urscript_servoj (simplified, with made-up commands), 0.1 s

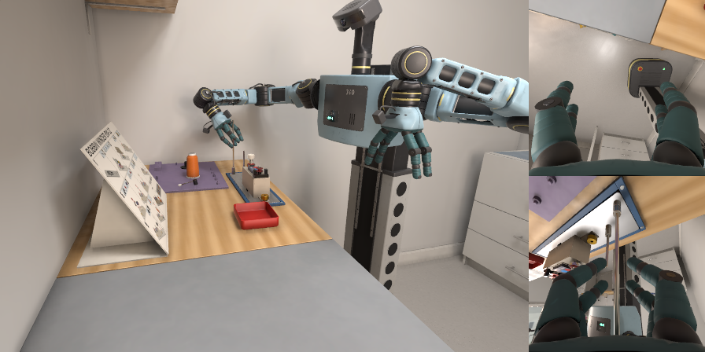R joints 51 82 -51 94 -60 110 -27, 338 -376 151, -43 47 -77, -72 -69 -1, 26, tips 18 -21 131, 19 21 131, -19 21 131, -19 -21 131. L joints 100 103 -78 138 -75 106 -54, 285 360 220, 0 0 -100, 0 -100 0, 112, tips 19 66 131, 19 -66 131, -19 -66 131, -19 66 131. Torso joints 679. Base. Camera 920 826 406, -49 -82 -29, -86 51 2
right: servoj([0.8838, 1.4334, -0.8941, 1.6417, -1.0524, 1.9219, -0.4747])
right: rq_move(196)
right: set_thumb([0.018, -0.021, 0.131])
right: set_index([0.019, 0.021, 0.131])
right: set_middle([-0.019, 0.021, 0.131])
right: set_ring([-0.019, -0.021, 0.131])
left: servoj([1.7536, 1.8011, -1.3635, 2.4021, -1.3079, 1.8587, -0.9354])
left: rq_move(0)
left: set_thumb([0.019, 0.066, 0.131])
left: set_index([0.019, -0.066, 0.131])
left: set_middle([-0.019, -0.066, 0.131])
left: set_ring([-0.019, 0.066, 0.131])
set_torso([0.679])
set_base([0.000, 0.000, 0.0000])

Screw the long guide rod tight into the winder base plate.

right: servoj([0.8705, 1.4151, -1.0251, 1.6154, -1.1047, 1.7990, -0.5564])
right: set_thumb([0.019, -0.022, 0.131])
right: set_index([0.019, 0.022, 0.131])
right: set_middle([-0.019, 0.020, 0.131])
right: set_ring([-0.019, -0.020, 0.131])
left: servoj([1.7530, 1.7983, -1.3639, 2.3995, -1.3083, 1.8592, -0.9349])
set_base([0.000, 0.000, -0.0002])
